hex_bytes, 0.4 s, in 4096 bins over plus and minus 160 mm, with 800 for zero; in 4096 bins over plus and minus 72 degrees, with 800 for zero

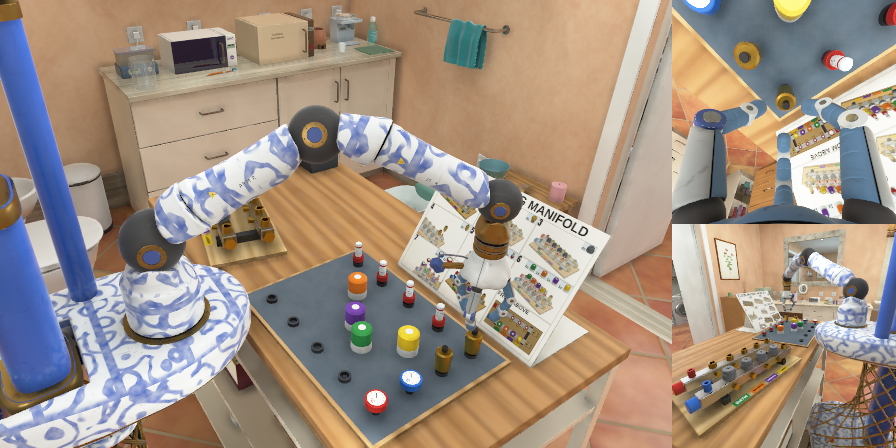R 279 680 785, 0 100 1, 53 -1 85, 46, tips 0 -31 146, 27 15 147, -27 15 147. Base. Camera 801, 1 52 85, 100 -1 0

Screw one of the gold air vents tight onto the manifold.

7FA8209CE800800800ACD800800800800800800800800800800800800
